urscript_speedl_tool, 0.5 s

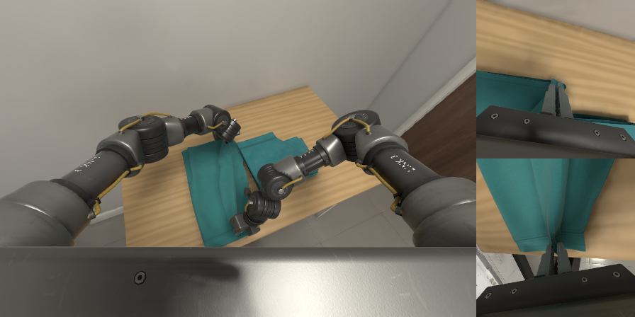R 2 713 140, -34 93 -15, 86 37 36, 8. L -63 692 565, -12 82 56, 95 -6 30, 4. Base. Head 0 58. Camera 757, 0 85 53, 100 0 0

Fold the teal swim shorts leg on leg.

speedl(in_tool([-0.001, 0.010, 0.011, 0.00, 0.00, 0.00]), a=5) # right
rq_move(241) # right
speedl(in_tool([-0.023, 0.015, 0.033, 0.00, 0.00, 0.00]), a=5) # left
rq_move(255) # left
set_base([0.000, 0.000, 0.000])
set_head([0.00, 0.00])
